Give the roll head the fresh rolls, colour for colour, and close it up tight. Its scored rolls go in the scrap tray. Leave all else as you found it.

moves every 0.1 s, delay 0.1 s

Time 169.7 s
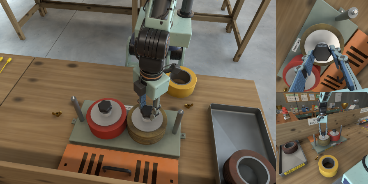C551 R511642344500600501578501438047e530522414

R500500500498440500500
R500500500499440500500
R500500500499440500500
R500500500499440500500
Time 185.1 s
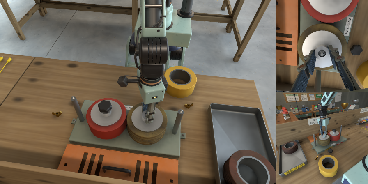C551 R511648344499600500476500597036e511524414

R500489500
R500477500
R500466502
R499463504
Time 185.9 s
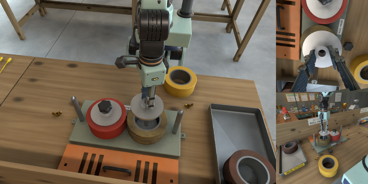C551 R509632350499600499476501597036e513515427

R485522550
R484526552
R484530553
R485533550
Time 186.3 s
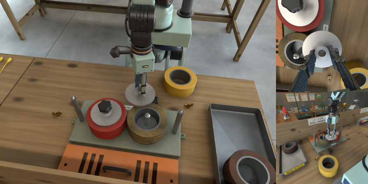C551 R503643372500600499476501597036e513512437

R487539543
R489544535
R493542523
R496536514
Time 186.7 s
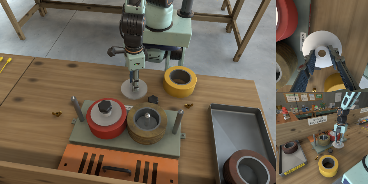C551 R498661390500600499476501597036e507515431

R498526507
R499518502
R500512500
R501509500
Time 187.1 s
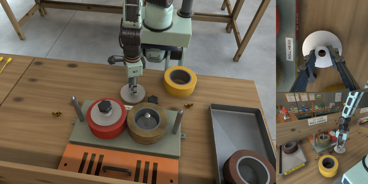C551 R497672392500600500476500597036e504520423

R500505500
R500502500500500500516
hold
hold
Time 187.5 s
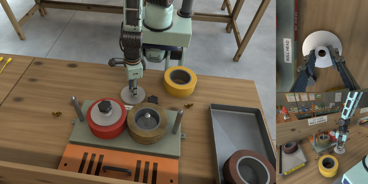C551 R497674392500600500476500597043e504521421

hold
hold
hold
R500487500
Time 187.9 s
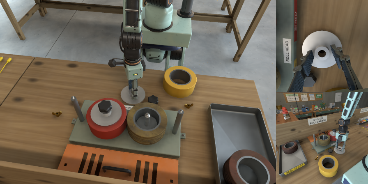C551 R497674392500600500476500597053e504521422

R500473499e510484524
R503464494500503500500
R508462486500507500491
R513463474501511500500
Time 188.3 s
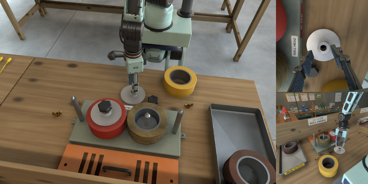C551 R499660389499600499481501598051e510513433

R518465464501514499500
R521468457500515499500
R521471456500516499500
R520474459500514500500
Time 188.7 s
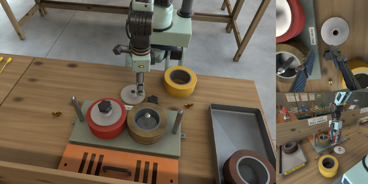C551 R507645372500600500503500600044e516512433

R517478465500510500500
R513483474499507499500
R509488482499504499500
R505494490
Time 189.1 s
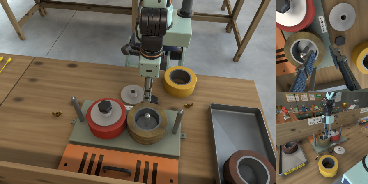C551 R512638360500600500515500599044e518513430

R502499496500500500500
hold
R499500501
R499501501
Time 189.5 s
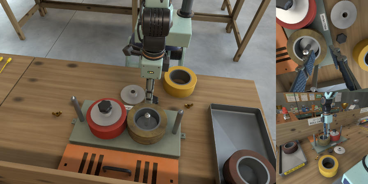C551 R513637359500600500515500599044e518514429

R500510500
R501521500
R502531500
R501535500
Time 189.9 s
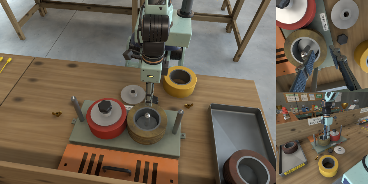C551 R513645359500600500515500599044e517516424

R500536500
R500533500
R501525500
R500516500
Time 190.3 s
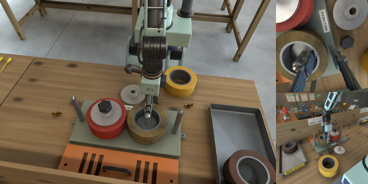C551 R513659359500600500515500599044e515522416

R500507500
hold
hold
R500500500500501500476
hold
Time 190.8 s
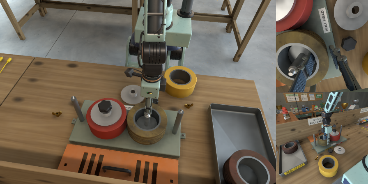C551 R513661359500600500515500599044e515522414

hold
hold
hold
hold
